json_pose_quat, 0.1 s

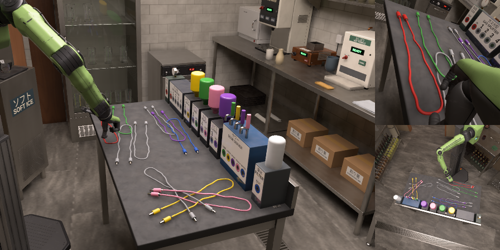R 202 -471 40, 0 6 -100, 99 -12 -1, 28, tips 16 17 107, 16 77 107, 6 44 74, -10 40 66. Base. Camera -1220 -1213 845, 88 22 -42, 26 -96 4
{"arm": {"position": [0.202, -0.471, 0.040], "rotation": [0.024, -0.749, -0.662, -0.021], "gripper": 0.028, "thumb": [0.016, 0.017, 0.107], "index": [0.016, 0.077, 0.107], "middle": [0.006, 0.044, 0.074], "ring": [-0.010, 0.040, 0.066]}, "base": [0.000, 0.000, 0.000]}

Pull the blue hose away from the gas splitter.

{"arm": {"position": [0.205, -0.475, 0.060], "rotation": [0.059, -0.730, -0.680, -0.039], "gripper": 0.029, "thumb": [0.015, 0.016, 0.108], "index": [0.016, 0.077, 0.108]}, "base": [0.000, 0.000, -0.001]}
